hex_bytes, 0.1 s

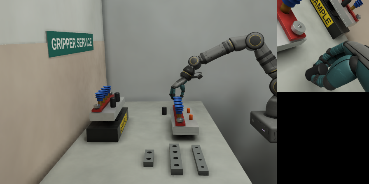R 203 324 1403, 0 100 0, -96 0 -27, 16, tips 13 24 104, 20 53 105, 5 54 105. Base. Camera 413, -1 20 98, 100 3 0

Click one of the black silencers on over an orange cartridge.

8A783375E7F97FA71AFB18008267E77FD7E67F48027F27F3800800800
